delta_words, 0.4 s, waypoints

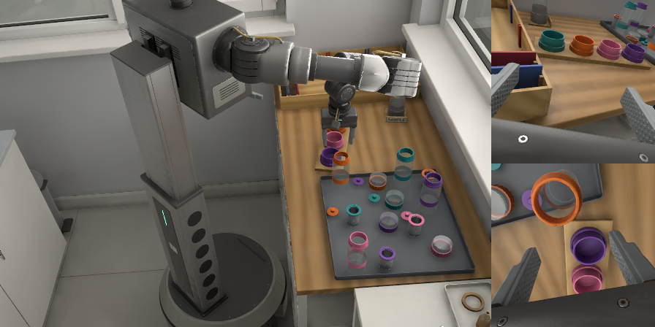R 205 1135 1317, 0 100 0, -100 0 3, 75. L -24 1192 1730, 89 17 -42, -43 0 -90, 110. Base. Camera 1305, -6 68 74, 100 9 0

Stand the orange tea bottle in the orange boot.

R right 7 up 6 near 44 ccw 1 tipleft 1 L right 0 tipaway 0 B501500500
